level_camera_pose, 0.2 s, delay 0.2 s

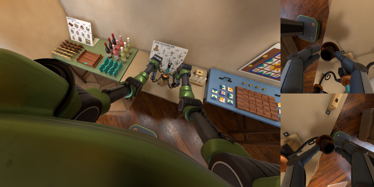R 347 818 485, 3 95 -30, 12 -30 -95, 38, tips 0 -28 146, 12 27 146, -12 27 146. L 136 818 572, -7 96 -28, 22 29 93, 37, tips 0 28 146, 12 -27 147, -12 -27 146. Base. Camera 1827, 0 91 42, 100 0 0
R587705371503595470512470405038t500500500i500500500m500500500 L534704393493596472522529593037t500500500i500500500m500500500 B500500500

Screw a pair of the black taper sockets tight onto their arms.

R586704371527596487586470458037 L533704393519596478435529570037m500499500
